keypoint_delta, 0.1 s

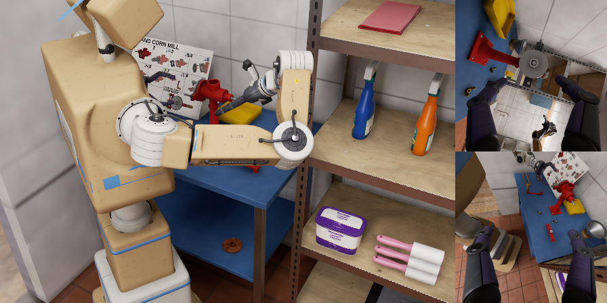R 14 688 1234, -50 63 59, 72 -7 69, 126, tips 0 -74 146, 0 74 147. L -244 902 1725, 100 9 -2, 10 -94 34, 83, tips 0 50 146, 0 -50 146. Base. Camera 1104, -1 57 82, 100 2 0

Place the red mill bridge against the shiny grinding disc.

R500500500 L495489482503554514491490467t500496500i500512500 B500500500
